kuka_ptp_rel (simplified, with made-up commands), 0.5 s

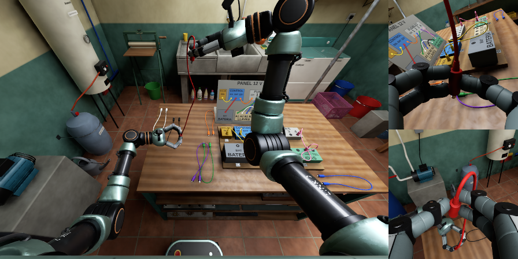R joints 61 -6 97 58 -106 71, 581 0 589, 28 87 -41, 94 -33 -6, 5, tips 0 -11 145, 12 10 146, -12 13 147. L joints 21 6 73 85 -78 -20, 589 61 195, 25 -95 -17, -89 -16 -42, 8, tips 0 14 129, 12 -10 130, -12 -11 130. Torso joints 836. Base. Head 0 48. Camera 134 0 746, 67 0 -74, 0 -100 0

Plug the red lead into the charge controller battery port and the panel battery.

R: GRIP(0.0)
L: GRIP(87.0)
L: SET_thumb({thumb_x 0.0, thumb_y 64.8, thumb_z 25.1})
L: SET_index({index_x 0.0, index_y -60.5, index_z 27.7})
L: SET_middle({middle_x 0.0, middle_y -63.8, middle_z 24.3})
